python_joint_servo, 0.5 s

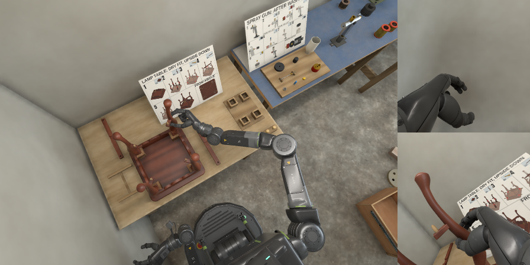R joints 95 27 -111 76 -43 -27 -144, 720 -21 213, 40 90 -16, 91 -37 21, 23, tips 16 27 124, 24 65 126, 6 66 125, -10 43 56, -22 42 51. L joints -12 2 -12 129 -97 -103 114, 265 395 83, 38 82 -43, 58 -57 -58, 54, tips 15 -12 125, 24 -81 126, 6 -82 126, -10 -40 66, -21 -39 60. Torso joints 215. Base. Camera 327 57 1181, 27 -15 -95, -49 -87 0
right.servo_j([1.665, 0.478, -1.930, 1.323, -0.757, -0.477, -2.517])
right.gripper.move(0.023)
right.move_thumb(0.016, 0.027, 0.124)
right.move_index(0.024, 0.065, 0.126)
right.move_middle(0.006, 0.066, 0.125)
right.move_ring(-0.010, 0.043, 0.056)
right.move_little(-0.022, 0.042, 0.051)
left.servo_j([-0.217, 0.042, -0.204, 2.247, -1.690, -1.800, 1.987])
left.gripper.move(0.054)
left.move_thumb(0.015, -0.012, 0.125)
left.move_index(0.024, -0.081, 0.126)
left.move_middle(0.006, -0.082, 0.126)
left.move_ring(-0.010, -0.040, 0.066)
left.move_little(-0.021, -0.039, 0.060)
torso.move(0.215)
base.move(0.000, 0.000, 0.000)

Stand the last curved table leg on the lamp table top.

right.servo_j([1.640, 0.473, -1.929, 1.324, -0.775, -0.497, -2.514])
right.gripper.move(0.009)
right.move_thumb(0.017, 0.047, 0.118)
right.move_index(0.022, 0.054, 0.122)
right.move_middle(0.005, 0.057, 0.122)
right.move_ring(-0.011, 0.042, 0.056)
